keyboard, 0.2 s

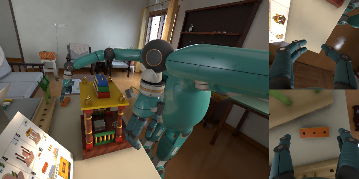R -477 472 861, -19 98 -3, -12 0 99, 126, tips 0 -75 146, 12 74 147, -12 74 147. L 55 266 283, 0 100 0, 72 0 69, 40, tips 0 29 145, 12 -28 146, -12 -28 146. Base. Camera 539, 5 38 92, 99 -12 0

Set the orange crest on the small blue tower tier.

R> a1 f10 w1 L> x1
